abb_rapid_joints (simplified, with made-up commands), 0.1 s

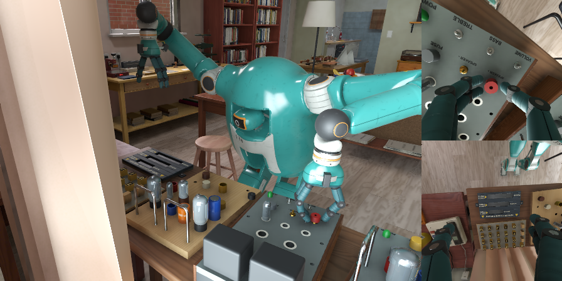R joints 19 128 37 111 133 -98 -46, 363 -299 321, 0 0 -100, 0 100 0, 126, tips 0 -75 146, 12 74 147, -12 74 147. L joints 98 106 -79 122 -81 74 160, 408 385 81, 1 -1 -100, -53 85 -2, 28, tips 0 23 146, 12 -22 147, -12 -22 147. Torso joints 389. Base. Camera 1058 603 520, -70 -61 -36, -66 75 1
T_ROB_R: MoveAbsJ [18.8,127.7,37.0,110.7,133.2,-98.1,-45.9], v10, fine, tool0;
T_ROB_R: g_MoveTo 126.1;
T_ROB_R: Set_thumb [0.0,-74.9,145.6];
T_ROB_R: Set_index [11.5,73.6,146.7];
T_ROB_R: Set_middle [-11.5,73.6,146.7];
T_ROB_L: MoveAbsJ [98.1,106.4,-79.4,121.6,-81.0,74.2,159.8], v10, fine, tool0;
T_ROB_L: g_MoveTo 28.3;
T_ROB_L: Set_thumb [0.0,23.2,145.9];
T_ROB_L: Set_index [11.5,-22.3,146.7];
T_ROB_L: Set_middle [-11.5,-22.2,146.7];
Set_torso [389.1];
Set_base [0.0,0.0,0.0];

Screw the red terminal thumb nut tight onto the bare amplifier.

T_ROB_L: MoveAbsJ [98.1,106.4,-79.4,121.5,-81.0,74.2,159.6], v10, fine, tool0;
T_ROB_L: g_MoveTo 22.3;
T_ROB_L: Set_thumb [0.0,17.2,145.9];
T_ROB_L: Set_index [11.5,-17.3,146.7];
T_ROB_L: Set_middle [-11.5,-17.2,146.7];
